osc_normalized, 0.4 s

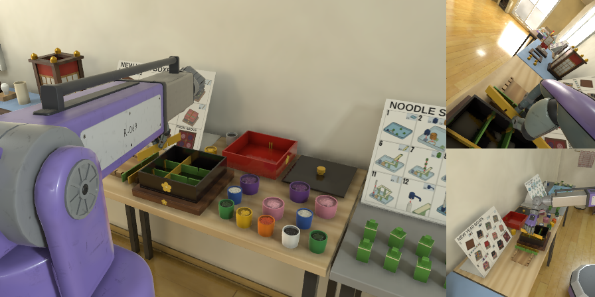R 680 308 126, 0 0 -100, -1 100 0, 0, tips 16 40 122, 21 56 121, 4 54 122, -12 51 120, -28 53 106. Base. Camera -119 -336 619, 79 42 -45, 47 -88 0

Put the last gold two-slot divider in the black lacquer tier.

[-0.018, -0.524, -0.043, 0.009, -0.002, -0.056, 0.99, 0.000, 0.000, 0.000, 0.000, 0.000, 0.000, 0.000, 0.000, 0.000, 0.000, 0.000, 0.000, 0.000, 0.000, 0.000, 0.000, 0.000, 0.000]
